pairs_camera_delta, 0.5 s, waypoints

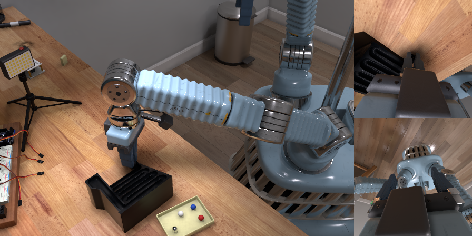R 178 -289 959, 1 73 68, 4 -68 73, 94. L -113 97 833, -2 74 67, 30 -63 71, 11. Camera 1410, -1 -73 -68

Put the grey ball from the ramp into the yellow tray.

R: position x=+0 y=+0 z=+0 rotation rx=-0.1 ry=+0.0 rz=+0.0 | L: position x=+15 y=-13 z=-40 rotation rx=+0.0 ry=-5.9 rz=-1.7 grip=-2
